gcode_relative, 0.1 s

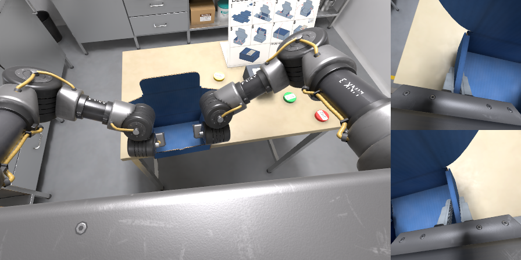R 462 -79 894, 50 5 -86, 6 -100 -2, 18. L 441 132 879, 48 3 -87, 7 -100 0, 9. Base. Head -6 63. Camera 112 -6 1578, 45 -4 -89, -10 -100 0

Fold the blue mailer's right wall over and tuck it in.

T1 G91 G1 X0.4 Y-0.8 Z0.2 A0.4 B-0.1 C-0.4 S8.6
T2 G91 G1 X0.0 Y0.0 Z0.0 A0.0 B0.0 C0.0 S4.8
